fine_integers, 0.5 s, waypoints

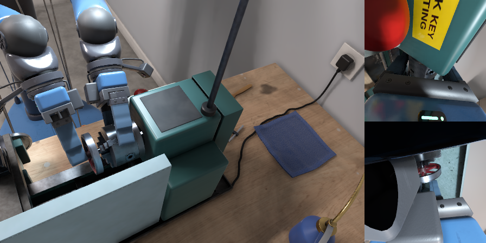R 746 -8 199, 76 7 -64, 64 0 77, 22. L 744 77 199, 82 -14 -56, 57 0 82, 81. Camera 1053 -46 682, -48 41 -78, 50 85 14
74590,-806,19905,16978,17458,8629,2204,74423,7718,19915,16581,15406,7250,8126

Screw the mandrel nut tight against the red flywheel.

74396,-834,19736,13675,13849,11166,2204,74447,7720,19871,16580,15409,7239,7175
